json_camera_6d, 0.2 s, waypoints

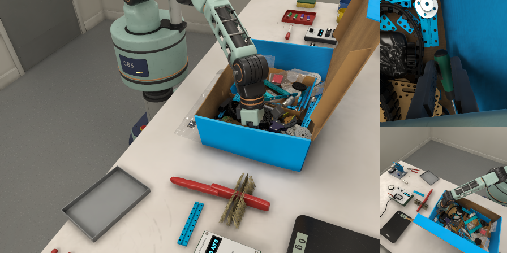R 193 54 1001, 13 90 42, -39 43 -81, 18. Camera 760, -6 -75 -66
{"arm": {"position": [0.193, 0.054, 1.001], "rotation": [0.911, 0.054, -0.410, -0.391, 0.435, -0.811], "gripper": 0.018}}

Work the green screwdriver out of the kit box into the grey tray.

{"arm": {"position": [0.191, 0.039, 0.988], "rotation": [0.911, 0.055, -0.408, -0.390, 0.435, -0.812], "gripper": 0.009}}
